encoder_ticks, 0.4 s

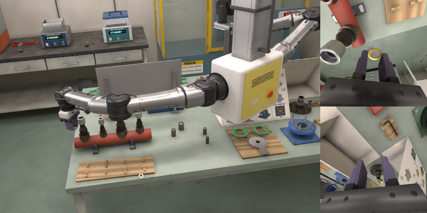R joints 17 117 -16 135 -69 74 2, 299 -420 310, 0 0 -100, 52 -85 0, 34. L joints 90 70 -95 55 93 -86 17, 506 690 202, 1 0 -100, -53 85 0, 26. Torso joints 340. Base. Camera -836 1116 1045, 70 -51 -50, -61 -79 -6
2245,3378,1861,3581,1259,2892,2074,34,3074,2840,966,2668,3107,1075,2238,26,340,0,0,2048

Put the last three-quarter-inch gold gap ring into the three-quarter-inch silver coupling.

2246,3379,1860,3582,1260,2892,2074,34,3120,2772,978,2668,3095,1018,2148,22,340,0,0,2048
